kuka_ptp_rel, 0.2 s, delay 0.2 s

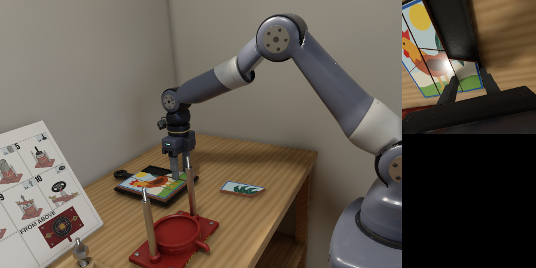R joints -6 51 62 6 67 -1, 618 81 38, -1 9 -100, 8 -99 -9, 48. Torso joints 471. Base. Camera 56 717 476, 56 -75 -35, -82 -57 -8

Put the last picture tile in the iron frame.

PTP_REL {A1 -0.02, A2 -0.96, A3 0.10, A4 -0.04, A5 0.92, A6 0.08}
GRIP(58.9)
